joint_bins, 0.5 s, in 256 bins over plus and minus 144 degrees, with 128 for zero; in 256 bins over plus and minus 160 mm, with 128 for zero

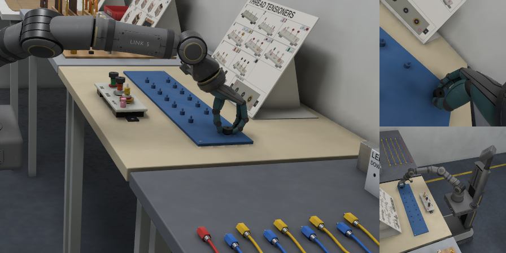R joints 59 62 62 57 -47 48 -7, 616 -273 22, 0 0 -100, 99 -11 0, 20, tips 13 22 104, 20 54 105, 6 54 105. Torso joints 438. Base. Camera 35 -1536 470, 34 89 -31, 94 -33 8

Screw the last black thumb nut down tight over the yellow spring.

129 127 132 126 131 133 120 13 128 129 128 128 127 128 127 126 128 128 128 128 128
